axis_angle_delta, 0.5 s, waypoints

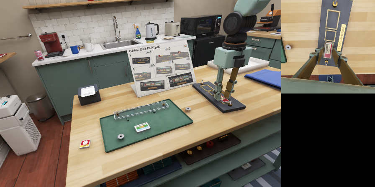R 801 26 49, 0 0 -100, -16 -99 0, 43. Camera 331 615 464, 83 -26 -50, -34 -94 -9

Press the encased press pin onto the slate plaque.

position: 0.2 7.5 4.0; rotation: 0.02 -0.01 -1.00 8.1; gripper: 5.4
